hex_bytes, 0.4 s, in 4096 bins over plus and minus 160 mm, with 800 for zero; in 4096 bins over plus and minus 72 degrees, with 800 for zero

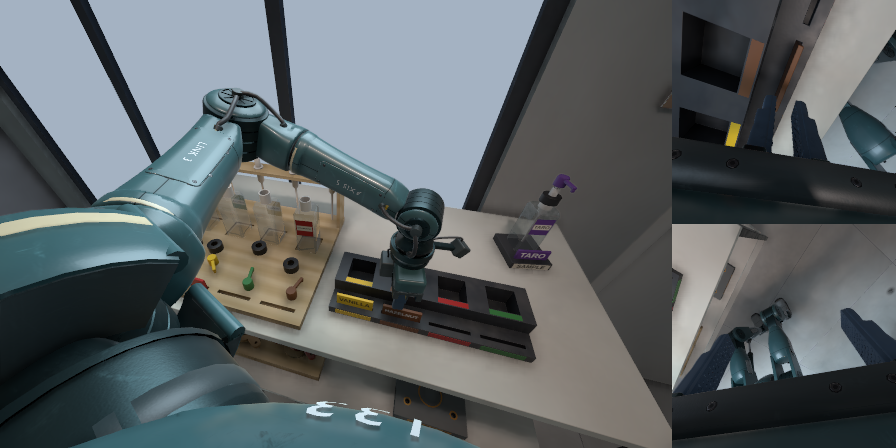R 468 182 -69, 0 100 0, 51 0 -86, 110. L 122 444 297, 0 100 0, -14 0 -99, 18. Base. Head 39 40. Camera 1333, 0 65 76, 100 0 0

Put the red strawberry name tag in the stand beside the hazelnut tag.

8008008008008008000002E478F7878038043BDC43800800800800800
